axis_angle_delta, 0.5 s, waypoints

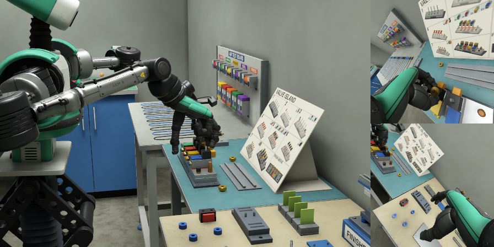R 399 -304 254, 1 -1 -100, 94 35 1, 82, tips 15 -2 124, 24 95 126, 7 95 125, -10 40 66, -21 39 59. L 517 180 116, 0 0 -100, -65 -76 -1, 19, tips 15 -27 124, 24 -62 126, 6 -61 125, -10 -40 66, -22 -39 59. Base. Camera 218 -1355 582, 15 96 -25, 99 -16 -2

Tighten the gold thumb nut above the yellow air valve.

right position: 0.0 0.0 0.0; gripper: 8.3; thumb: 0.0 -0.1 0.0; index: 0.0 0.0 0.0; middle: 0.0 0.0 0.0; little: 0.0 0.0 0.0
left position: 0.1 0.0 -0.1; rotation: 0.01 0.00 -1.00 41.5; gripper: 0.0; thumb: 0.3 -3.5 -1.4; index: -0.3 1.8 -0.7; middle: -0.1 1.5 -0.7; ring: 0.0 0.0 -0.5; little: 0.1 0.0 -0.4
base: 0.0 0.0 0.0
